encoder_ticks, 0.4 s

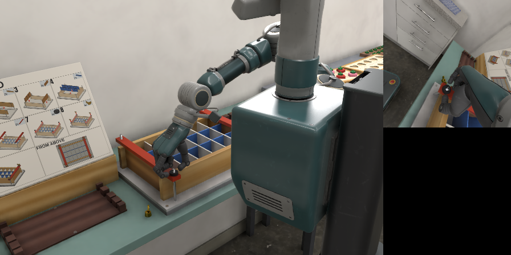R joints 106 47 -117 126 96 -37 -7, 388 -12 85, -3 -2 -100, 17 99 -3, 19, tips 17 23 106, 17 71 108, 6 44 74, -10 40 65, -22 40 58. Torso joints 649. Base. Camera -253 630 660, 60 -67 -43, -76 -65 -3
3250,2579,720,3479,3137,1632,1972,19,17,23,106,17,71,108,6,44,74,-10,40,65,-22,40,58,649,0,0,2048

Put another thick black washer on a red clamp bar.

3275,2625,741,3495,3184,1595,1939,19,17,24,106,17,71,108,6,44,74,-10,40,66,-21,40,59,649,0,0,2048
